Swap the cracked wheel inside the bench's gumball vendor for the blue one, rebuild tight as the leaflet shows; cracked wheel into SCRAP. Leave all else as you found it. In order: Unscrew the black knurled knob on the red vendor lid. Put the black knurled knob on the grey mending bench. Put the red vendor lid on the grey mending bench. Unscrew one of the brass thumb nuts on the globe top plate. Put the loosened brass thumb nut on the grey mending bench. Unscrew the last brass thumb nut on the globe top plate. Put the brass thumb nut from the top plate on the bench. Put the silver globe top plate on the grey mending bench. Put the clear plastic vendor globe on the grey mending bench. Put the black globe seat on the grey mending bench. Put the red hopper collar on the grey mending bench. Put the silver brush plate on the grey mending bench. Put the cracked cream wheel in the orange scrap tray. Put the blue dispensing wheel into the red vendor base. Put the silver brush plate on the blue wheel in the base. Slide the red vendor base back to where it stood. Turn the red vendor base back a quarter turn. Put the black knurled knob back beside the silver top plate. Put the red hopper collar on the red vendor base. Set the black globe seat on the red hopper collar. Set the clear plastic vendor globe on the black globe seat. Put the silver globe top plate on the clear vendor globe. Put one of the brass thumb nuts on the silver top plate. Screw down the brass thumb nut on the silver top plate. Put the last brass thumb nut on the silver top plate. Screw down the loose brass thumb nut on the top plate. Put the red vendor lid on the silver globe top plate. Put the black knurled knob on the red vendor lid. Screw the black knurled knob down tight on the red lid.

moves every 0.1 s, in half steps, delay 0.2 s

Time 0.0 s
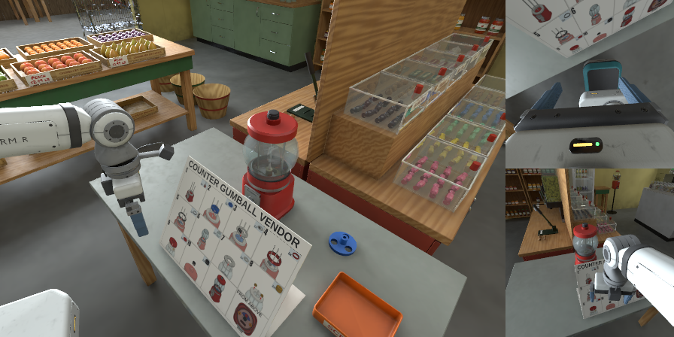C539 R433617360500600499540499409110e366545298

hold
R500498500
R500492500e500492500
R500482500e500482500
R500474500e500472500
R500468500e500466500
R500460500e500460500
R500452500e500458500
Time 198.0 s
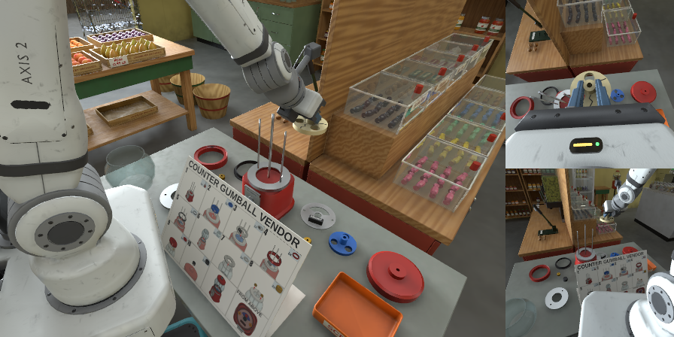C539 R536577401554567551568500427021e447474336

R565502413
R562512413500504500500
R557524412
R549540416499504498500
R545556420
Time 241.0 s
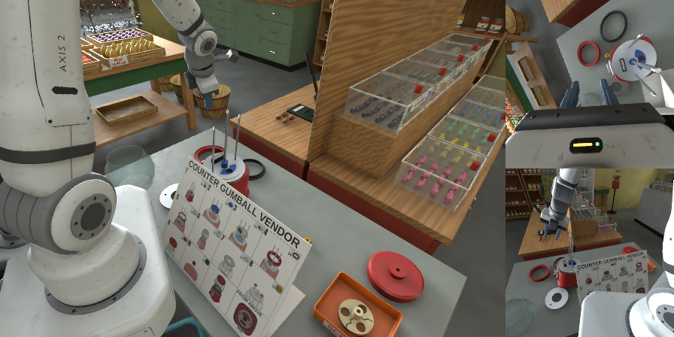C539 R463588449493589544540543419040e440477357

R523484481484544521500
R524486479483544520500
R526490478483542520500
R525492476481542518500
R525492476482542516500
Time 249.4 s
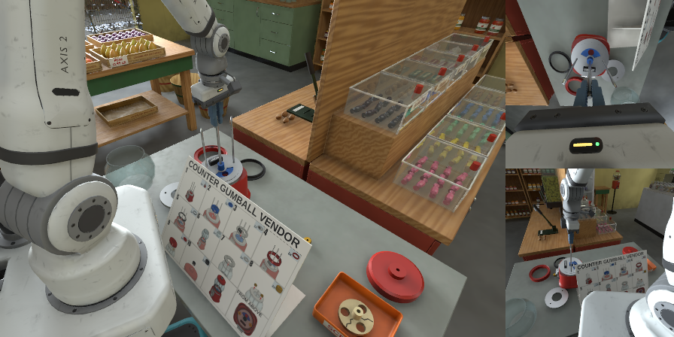C539 R473595427499599515429510430008e442477355

R503490492506516495500
R506490498505520493500
R506490500505522493500
R504488499506522492500
R504488499506522492500
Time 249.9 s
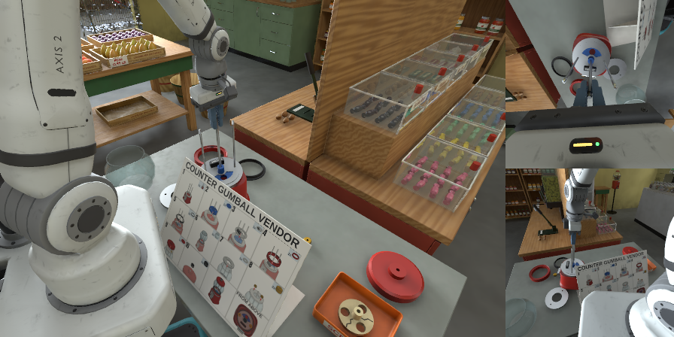C539 R473596424500599516420510440009e442476353

R506488500506522492500
R506488500506522492500
R506488500506524492500
R507488499508524491500
R509488498508522491500
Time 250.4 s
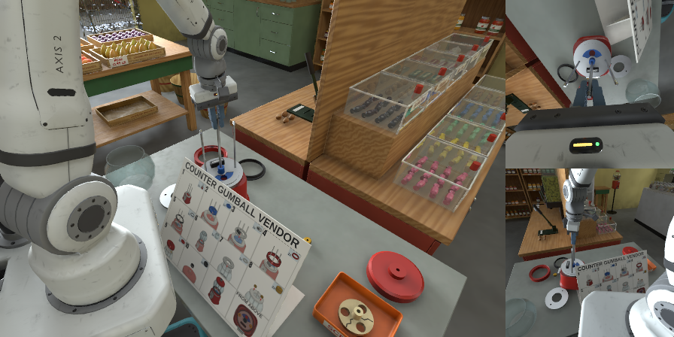C539 R474596424503599515410509457009e441476353

R509488498506520492500
R507488496503516492500
R506488498505510490500
R505488496
hold
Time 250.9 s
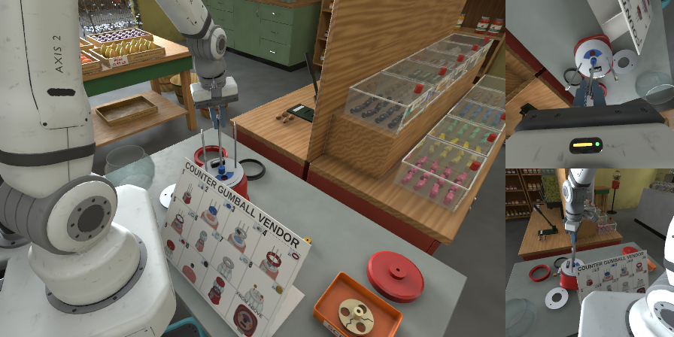C539 R475596424505599515404509473010e441476353

R503490497503502492500
hold
hold
R506490498
R507490499502498490500
R513490502501494492500
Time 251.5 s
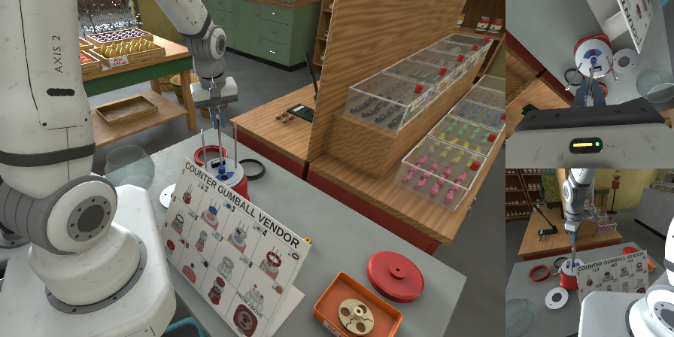C539 R475596424506599515404509474010e441476352

R515490503501490492500
R518490506499488493500
R516488507498488491500
R519488507498488491500
R519490507498488491500
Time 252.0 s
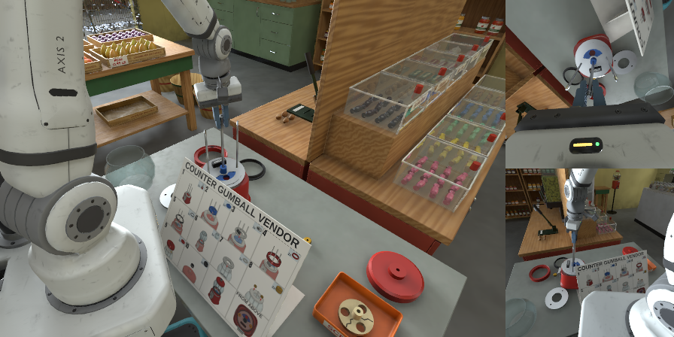C539 R477596425503599514406508467010e443477354

R519490507499488493500
R519490507498488491500
R521490509499488490500
R519490507499488490500
R519488507498488491500
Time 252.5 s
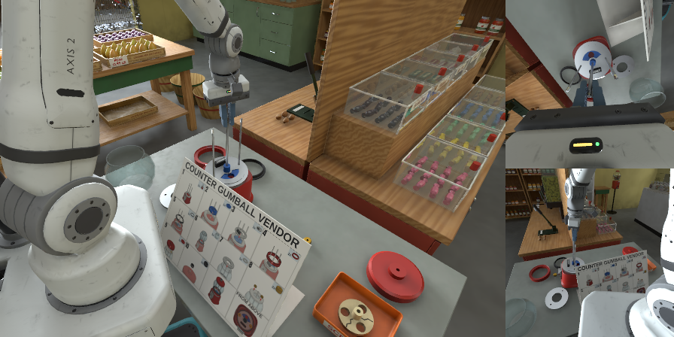C539 R481596427500599511410505456010e446479358

R521490509498488491500
R523490509499488490500
R525492508499488490500
R525494508499488490500
R525494508499488490500
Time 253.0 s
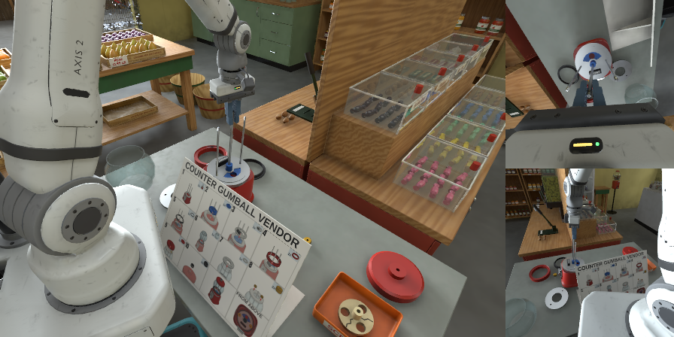C539 R484595429498600507416502446010e449481361

R526496506499488490500
R528496508499486490500
R528498508499486490500
R528500508499488490500
R525500508499490490500
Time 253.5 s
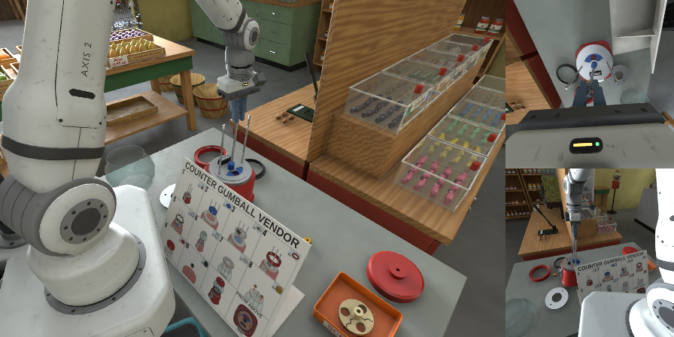C539 R488594431496600503423499436011e452483364

R524500506499490490500
R521502506501492489500
R517502504
hold
R511502501503500492500
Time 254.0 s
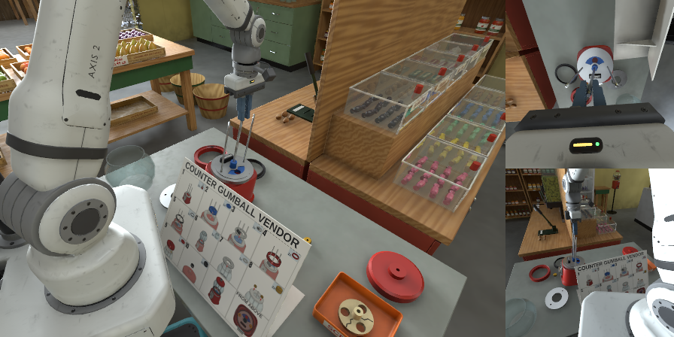C539 R492594433496600499430497429011e454485367

hold
hold
hold
hold
hold
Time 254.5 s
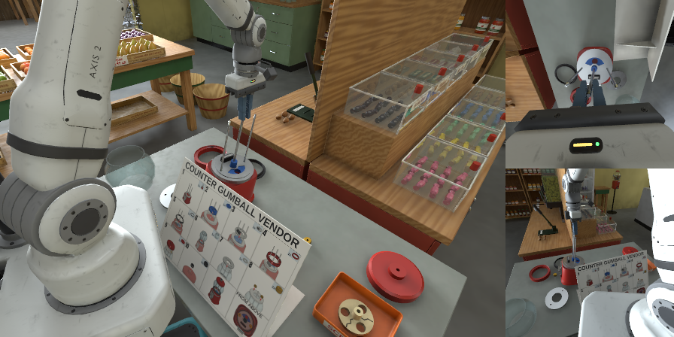C539 R492594433496600499431496428010e454485368

hold
hold
R503502495
R495502491506502495500
R488502489507502496500
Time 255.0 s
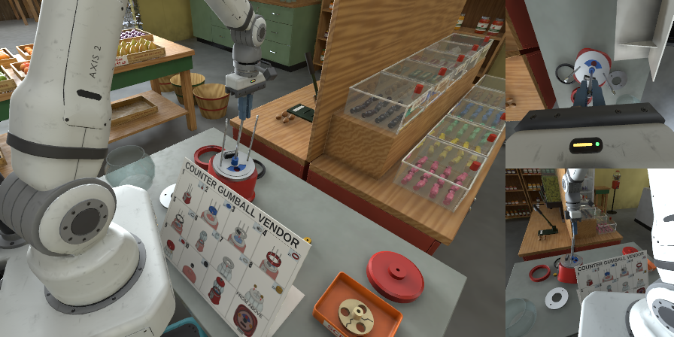C539 R493594433497600499431497428008e454485368

R485500489507500499500
R482500489505500503500
R480498488505500506500
R479498484505500506500
R479496484504500507500
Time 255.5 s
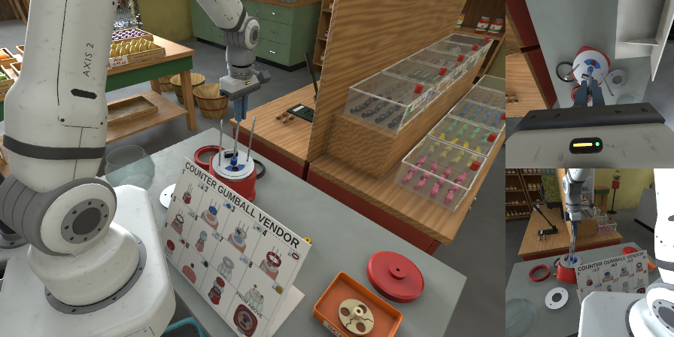C539 R489594432498600504430502428008e451483364

R480494486501500507500
R484492487500500506500
hold
R493490495
hold
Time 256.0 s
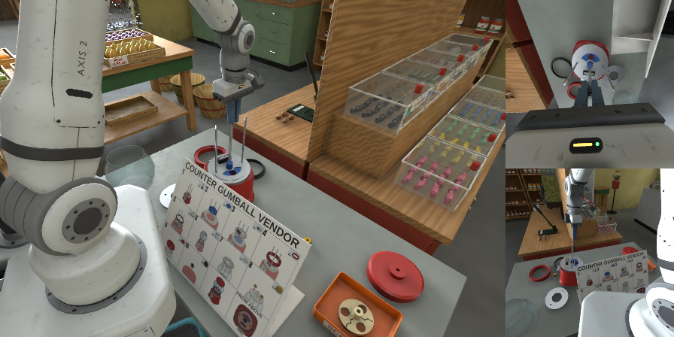C539 R484595429494600507431501428007e450481361

hold
hold
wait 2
R495500497501500504523
hold
R496500498
